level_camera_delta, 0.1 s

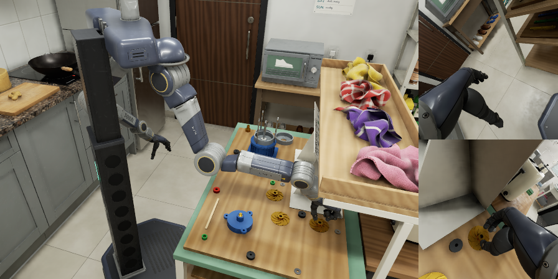R 408 796 771, 0 100 0, 99 0 13, 26, tips 15 26 124, 23 68 125, 6 68 125, -10 40 66, -22 39 60. L -254 986 1419, 0 100 0, -71 0 -70, 96, tips 15 12 123, 21 -106 124, 4 -106 125, -13 -107 122, -28 -104 102. Base. Camera 1655, 1 53 85, 100 -2 0

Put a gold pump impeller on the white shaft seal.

R500509501500500500499m500500500r500500500l500500500 L500500500 B500500500
